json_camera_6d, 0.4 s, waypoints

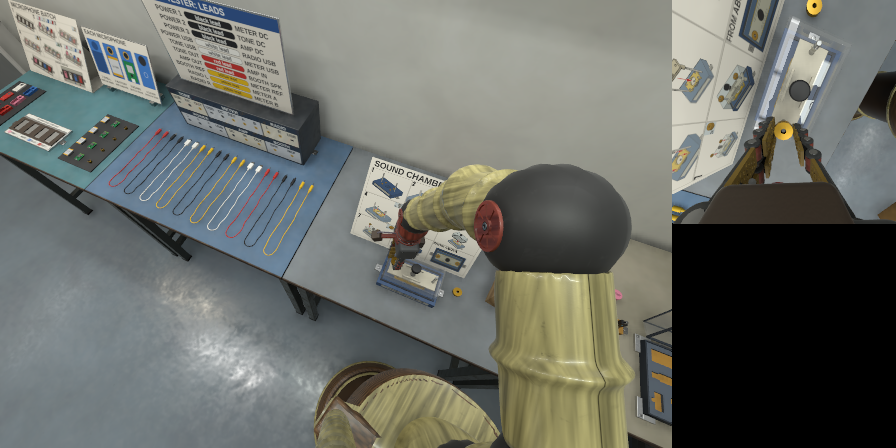R 187 112 925, 0 47 88, -1 88 -47, 27. Base. Camera 986, 0 -47 -88
{"arm": {"position": [0.187, 0.112, 0.925], "rotation": [1.000, 0.008, -0.008, -0.010, 0.881, -0.473], "gripper": 0.027}, "base": [0.000, 0.000, 0.000]}

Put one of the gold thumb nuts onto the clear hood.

{"arm": {"position": [0.187, 0.113, 0.924], "rotation": [0.624, 0.689, -0.369, -0.782, 0.551, -0.292], "gripper": 0.019}, "base": [0.000, 0.000, 0.000]}
